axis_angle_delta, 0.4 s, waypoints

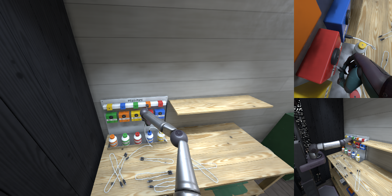R 818 59 221, 51 41 -75, -5 -86 -50, 2, tips 20 34 106, 18 57 108, 6 45 63, -10 44 56, -22 42 51. Base. Camera 35 142 929, 87 -11 -47, -13 -99 0

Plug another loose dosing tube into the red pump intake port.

position: 0.1 -0.4 0.8; gripper: 0.0; thumb: 0.0 1.1 -0.6; index: 0.2 -0.9 -0.5; middle: 0.0 0.0 0.0; ring: 0.0 0.0 0.0; little: 0.0 0.0 -0.1
base: 0.0 0.0 0.0
